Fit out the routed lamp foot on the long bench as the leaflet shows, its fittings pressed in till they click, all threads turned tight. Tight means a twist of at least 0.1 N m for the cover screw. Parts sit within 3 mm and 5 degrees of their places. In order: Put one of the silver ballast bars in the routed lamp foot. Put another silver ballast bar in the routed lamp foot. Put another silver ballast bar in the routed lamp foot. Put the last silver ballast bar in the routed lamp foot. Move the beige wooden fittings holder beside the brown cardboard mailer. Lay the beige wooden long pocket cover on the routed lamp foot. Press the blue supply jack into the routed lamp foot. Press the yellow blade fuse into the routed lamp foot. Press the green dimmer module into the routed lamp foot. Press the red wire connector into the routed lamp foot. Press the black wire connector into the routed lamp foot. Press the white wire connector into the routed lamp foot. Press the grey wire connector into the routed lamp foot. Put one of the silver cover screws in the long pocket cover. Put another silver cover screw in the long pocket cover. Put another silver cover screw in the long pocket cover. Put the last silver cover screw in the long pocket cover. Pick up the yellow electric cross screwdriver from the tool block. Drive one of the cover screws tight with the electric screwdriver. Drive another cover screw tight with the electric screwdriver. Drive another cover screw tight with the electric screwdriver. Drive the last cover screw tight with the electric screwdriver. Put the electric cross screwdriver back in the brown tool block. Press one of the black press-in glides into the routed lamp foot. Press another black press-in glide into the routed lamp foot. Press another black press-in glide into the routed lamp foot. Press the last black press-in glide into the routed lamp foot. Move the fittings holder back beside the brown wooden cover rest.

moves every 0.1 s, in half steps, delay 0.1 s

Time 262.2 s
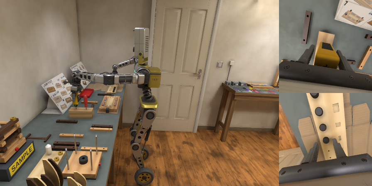C521 R431670761500600497400500497041e498589773 L372646579485599500496500600064e448591554

L500424500
L501402502e504448510
L501392502
L506396499500502500500
L531420493500520500500
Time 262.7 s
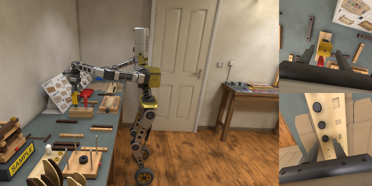C521 R431671762500600500400500497041e497590773 L372622579485599500496500600064e448578557

L560448487500540500500
L580474481500550500500
L590490482500552500500e558500418
L593498483500550500500
L593502483501550497500
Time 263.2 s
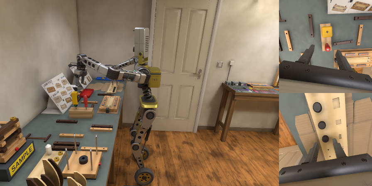C521 R431671762500600500400500497041e497590772 L390612575485599505534500594064e462577538

R500500500 L595506482501552497500
L595508482501552497500
L595508482502552499500
L591506484500550500500
L574506487499540498500e553510468
